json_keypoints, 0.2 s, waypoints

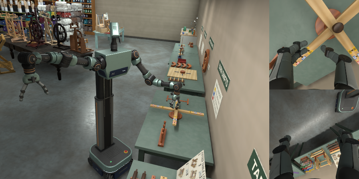R 262 -812 595, 0 0 -100, 0 100 0, 126, tips 0 -75 146, 12 74 147, -12 74 147. L 545 407 167, 0 1 -100, 32 95 1, 36, tips 0 27 145, 12 -26 147, -12 -26 146. Base. Camera 1415 -1146 1170, -62 66 -43, 71 70 5
{"right": {"points": [262.7, -811.7, 715.2, 262.5, -884.7, 595.2, 262.4, -738.6, 595.2], "thumb": [0.0, -74.9, 145.6], "index": [11.5, 73.6, 146.7], "middle": [-11.5, 73.6, 146.7]}, "left": {"points": [544.9, 406.1, 287.4, 554.0, 433.2, 167.5, 536.0, 380.4, 167.2], "thumb": [0.0, 27.1, 144.7], "index": [11.5, -25.8, 146.6], "middle": [-11.5, -25.9, 145.9]}, "base": [0.0, 0.0, 0.000]}

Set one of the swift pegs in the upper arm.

{"right": {"points": [261.7, -811.5, 715.3, 261.7, -884.6, 595.4, 261.7, -738.5, 595.3]}, "left": {"points": [565.6, 314.8, 287.4, 573.5, 341.1, 167.3, 557.4, 288.2, 167.4], "thumb": [0.0, 28.0, 145.7], "index": [11.5, -26.5, 146.3], "middle": [-11.5, -26.3, 146.9]}, "base": [0.5, 0.0, 0.000]}
